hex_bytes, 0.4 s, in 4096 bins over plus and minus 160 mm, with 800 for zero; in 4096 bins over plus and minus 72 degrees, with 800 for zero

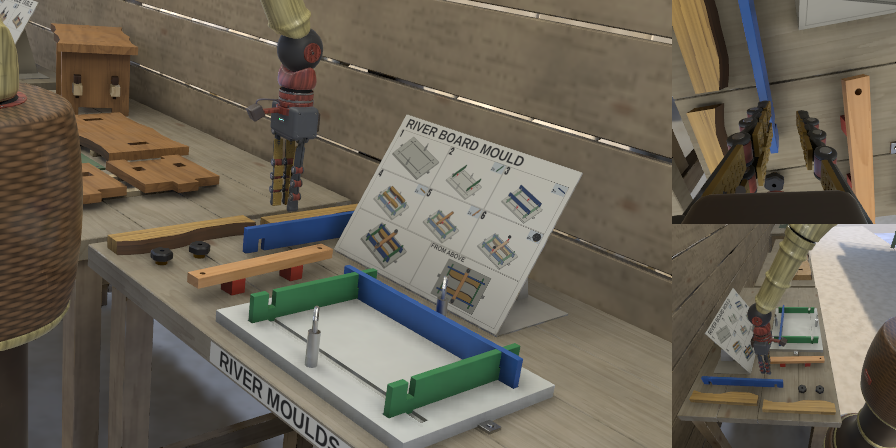R -38 514 1639, 1 100 -1, 53 -1 -85, 28. Base. Camera 1464, 3 32 95, 99 -10 0

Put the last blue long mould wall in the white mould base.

8006D57FF80080776FCA2800800800
